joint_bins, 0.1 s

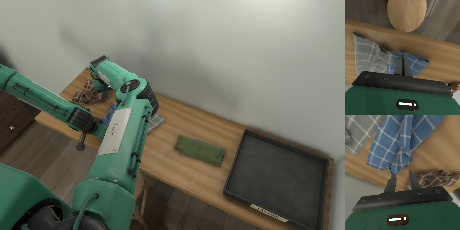R joints 80 -9 -113 45 -86 61 21, 705 107 77, 12 5 -99, -57 82 -3, 35. L joints 78 25 -119 106 47 -60 -86, 518 70 29, 30 -5 -95, 11 99 -2, 2. Torso joints 799. Base. Camera 85 -393 927, 57 18 -80, 31 -95 0

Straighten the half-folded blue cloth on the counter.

127 126 127 126 128 129 143 81 128 128 128 128 128 128 128 0 128 128 128 128
